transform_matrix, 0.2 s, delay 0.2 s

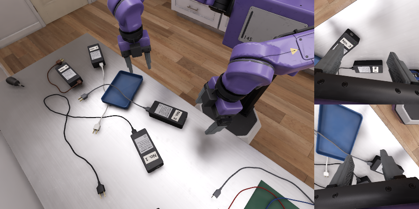R 560 -262 152, 0 4 -100, -83 56 2, 56. L 567 29 148, 13 -19 -97, 61 79 -7, 91. Camera 826 115 594, -36 -41 -84, -69 72 -6
right matrix: -0.557 -0.831 0.002 0.560 -0.830 0.556 0.045 -0.262 -0.038 0.023 -0.999 0.152; gripper: 0.056
left matrix: -0.781 0.612 0.128 0.567 0.586 0.788 -0.190 0.029 -0.217 -0.074 -0.973 0.148; gripper: 0.091

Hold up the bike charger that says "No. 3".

right matrix: -0.059 -0.998 -0.005 0.599 -0.996 0.059 0.068 -0.223 -0.068 0.009 -0.998 0.137; gripper: 0.043
left matrix: -0.507 0.849 0.148 0.576 0.788 0.526 -0.319 -0.043 -0.349 -0.045 -0.936 0.114
